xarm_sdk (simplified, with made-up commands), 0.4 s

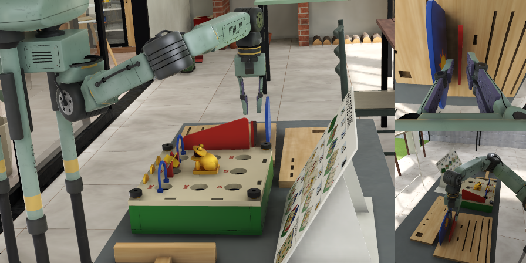R 665 157 126, 0 0 -100, -100 -8 0, 24. Base. Camera 876 -1640 611, -20 94 -29, 98 18 -7
arm.set_servo_cartesian([664.9, 157.1, 126.0, 179.8, -0.1, -85.6])
arm.set_gripper_position(171)
base.move(0.0, 0.0, 0.0)

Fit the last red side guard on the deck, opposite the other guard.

arm.set_servo_cartesian([665.0, 157.5, 120.6, 180.0, 0.3, -86.7])
base.move(0.1, 0.0, 0.0)
